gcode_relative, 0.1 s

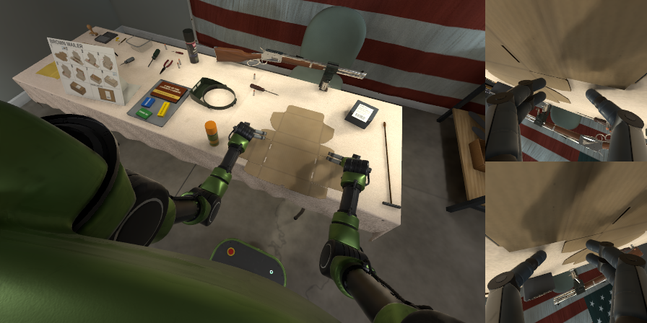R 719 -202 767, 61 39 -69, -28 92 28, 60, tips 0 -39 145, 12 38 146, -12 38 146. L 704 213 767, 63 -35 -69, 21 94 -28, 60, tips 0 39 146, 12 -38 147, -12 -38 147. Base. Head 24 60. Camera 95 27 1563, 45 20 -87, 41 -91 0

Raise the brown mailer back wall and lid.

T1 G91 G1 X-1.6 Y0.2 Z-0.4 A0.8 B-0.7 C0.5 S60.4
T2 G91 G1 X-1.7 Y-0.1 Z0.0 A-0.8 B-0.4 C-0.5 S60.6
